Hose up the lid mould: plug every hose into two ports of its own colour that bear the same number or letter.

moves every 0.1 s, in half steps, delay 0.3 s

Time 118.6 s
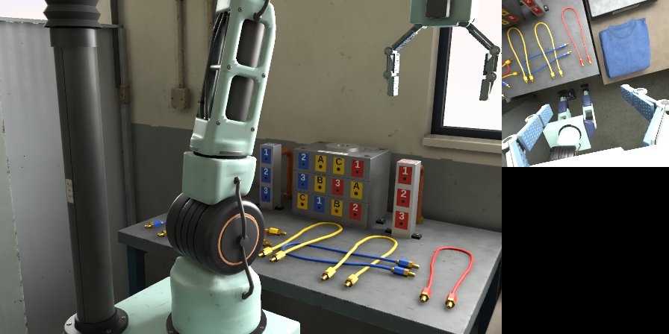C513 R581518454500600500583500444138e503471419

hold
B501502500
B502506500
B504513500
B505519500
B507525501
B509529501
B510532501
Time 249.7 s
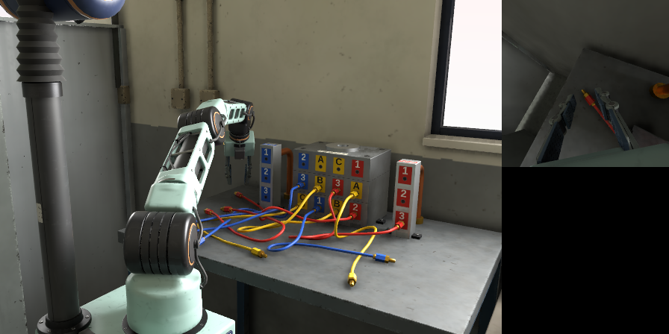C513 R491603644496587549600499509045e473542523

R501540493
R502544489500502500500
R502538489
R500528494501502499500
R501520499
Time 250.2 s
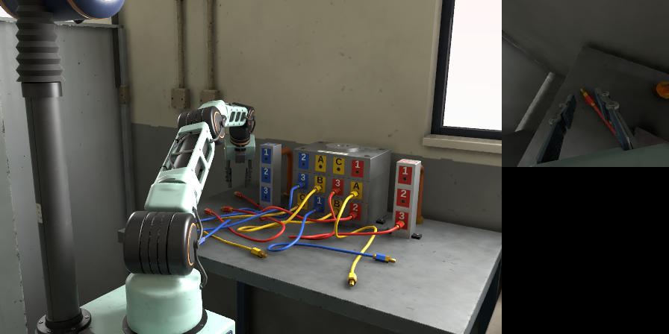C513 R491607643496587550600500509045e473541523

R500510500
hold
R500500500
R500498500500500500460
R500500500500500500460
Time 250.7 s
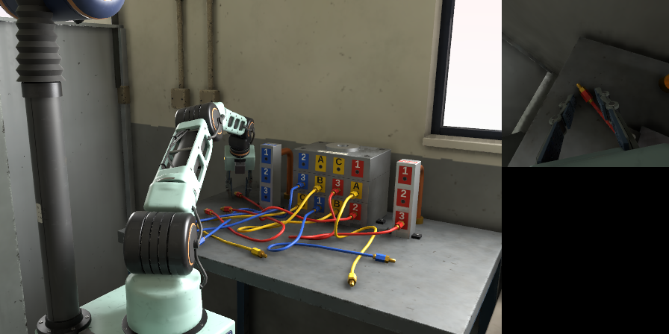C513 R491613641497586550600499508045e472539522

R500500500500500500460
R500500500499500501463
hold
hold
hold
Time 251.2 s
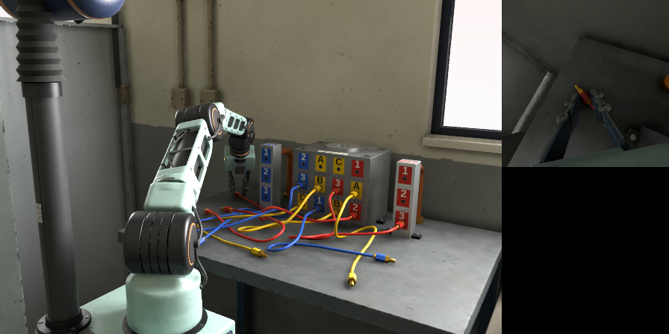C513 R491613641497586550600499508020e472539522

hold
hold
hold
R497502497
R493498493500496500500
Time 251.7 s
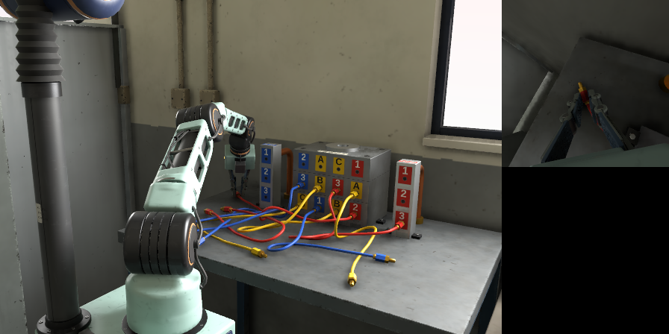C513 R491613641496587550600500508015e473539522

R484496488500492500500
R478492483500488500500
R471490479500480500500
R469492474500474500500
R468494473500470500500
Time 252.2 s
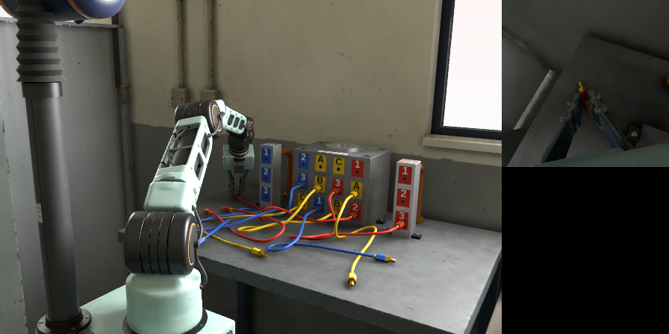C513 R489612640494587550599500512015e472537521

R466496472500466500500e508482488
R466500472497464500500
R468504473499464501500
R471506476500468500500
R475508480500472500500
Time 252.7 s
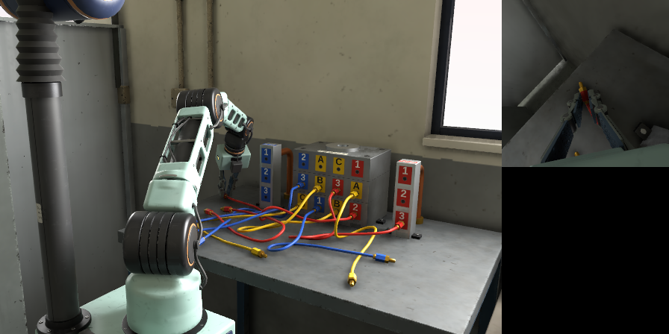C513 R480611632481586547592499538015e474529516

R481508485500478500500
R490508491499486501500
R494504495499492501500
hold
hold
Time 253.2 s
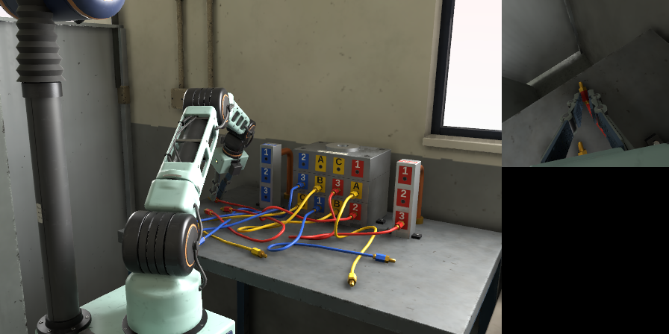C513 R474612627470587540579500561015e477529515

hold
hold
R499502501
R497504500
hold
hold
R500504500500500500523
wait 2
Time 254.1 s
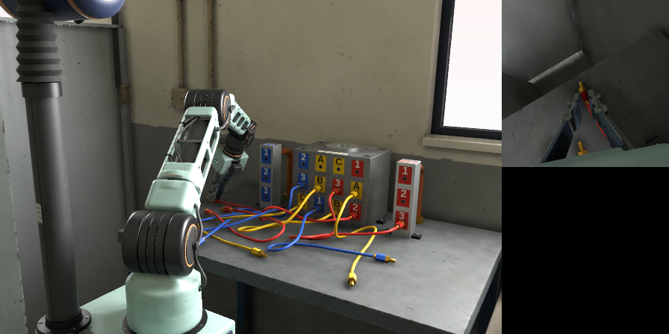C513 R473613627469587539578500563015e478529516

hold
R500498500
hold
R499500501499498499500
R500500503496492496500
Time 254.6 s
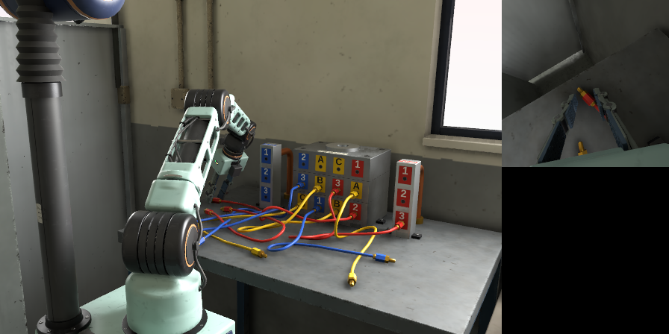C513 R473613627469587539578500563038e478529516

R500502503494484495500
R502502504493478493500
R504504504491478492500
R503504503493480493500
R501502501496488496500
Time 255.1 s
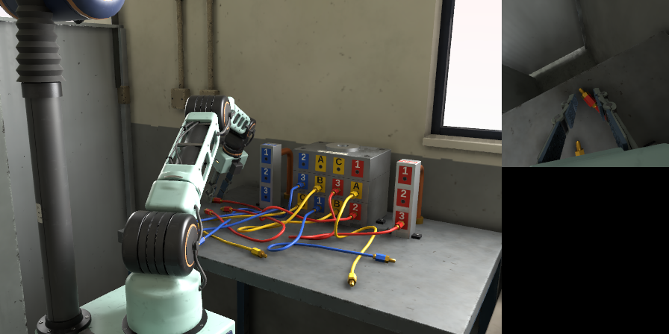C513 R473613627468589534572500569038e478533518

R500500500
hold
hold
hold
hold
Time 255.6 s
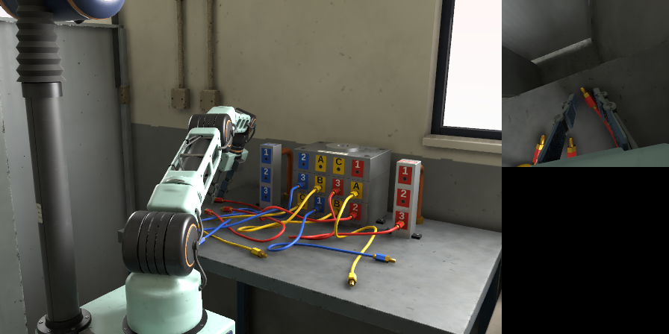C513 R473614627469592526564500577038e478544523

hold
R504500501500498500500
R507500501500496500497
R510502504500494500500
R514500505500492500500
R516500506500492500500
R514500505500492500500
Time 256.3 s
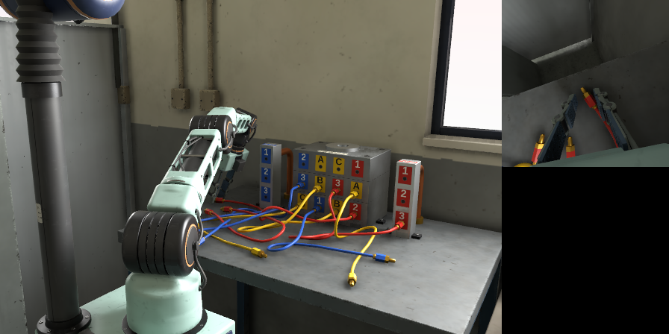C513 R474614628468591525563500578036e479545524

R510502504500494500500
R509502502501496501497
Re504522504
R501500499500500500500
hold
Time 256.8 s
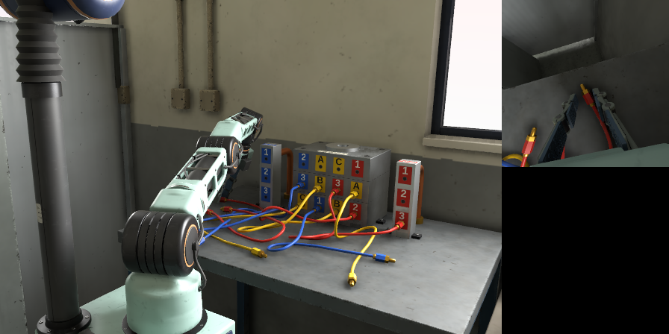C513 R478614629467592523557500582035e482559527

hold
hold
hold
hold
hold
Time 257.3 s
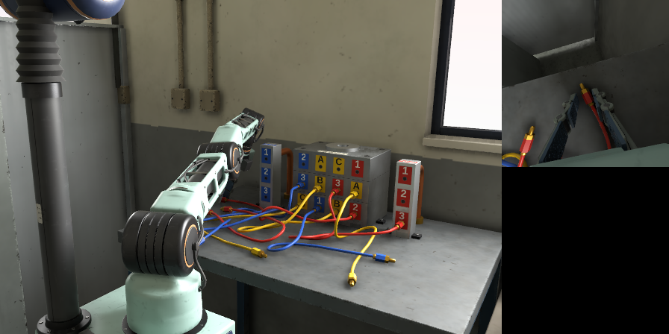C513 R478614629467591523556500583032e483562528

R503498500
hold
hold
hold
R501500499500500500497
R501500499500500500468
